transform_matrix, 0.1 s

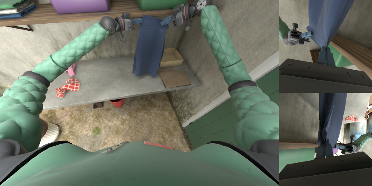R 847 -151 1333, 38 79 -48, -92 27 -28, 4. L 843 -4 1345, 55 -83 -6, 83 56 -6, 4. Base. Head 0 55. Camera 138 -1 1570, 57 0 -82, 0 -100 0
right matrix: 0.093 -0.919 0.383 0.847 -0.551 0.273 0.789 -0.151 -0.829 -0.285 -0.481 1.333; gripper: 0.004
left matrix: -0.079 0.830 0.553 0.843 0.015 0.555 -0.832 -0.004 -0.997 -0.057 -0.056 1.345; gripper: 0.004
base: 0.000 0.000 0.000
head: 0.000 0.960

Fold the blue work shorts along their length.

right matrix: 0.094 -0.919 0.384 0.847 -0.550 0.274 0.789 -0.151 -0.830 -0.285 -0.480 1.334; gripper: 0.002
left matrix: -0.078 0.830 0.552 0.840 0.015 0.555 -0.832 -0.004 -0.997 -0.056 -0.056 1.346; gripper: 0.000
head: 0.003 0.959
